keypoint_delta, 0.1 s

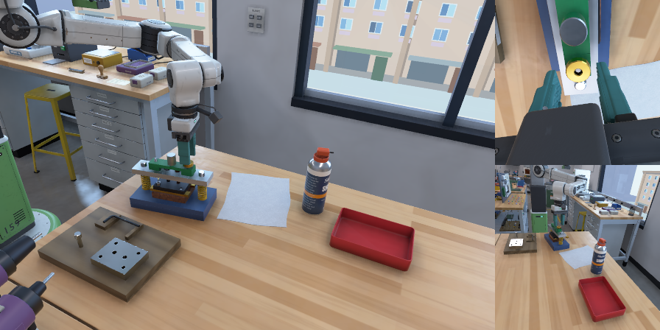R -148 493 861, 0 100 0, 15 0 99, 42. Base. Camera 667, 2 51 86, 100 -4 0

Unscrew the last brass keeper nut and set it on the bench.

R500515500479501508523501492 B500500500
